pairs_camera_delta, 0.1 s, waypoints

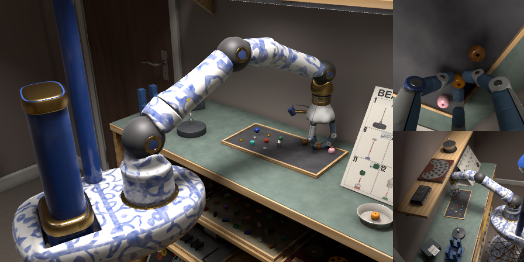R 405 45 1449, 5 91 41, 70 -33 63, 15, tips 0 -15 146, 13 7 147, -14 8 146. Base. Camera 694, -5 -91 -42

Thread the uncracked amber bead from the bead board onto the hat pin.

position x=-14 y=-45 z=-15 grip=-14 thumb thumb_x=+0 thumb_y=+8 thumb_z=-4 index index_x=-11 index_y=-6 index_z=-6 middle middle_x=+11 middle_y=-7 middle_z=-6 | base forward=+0 left=+0 turn_left=+0.0
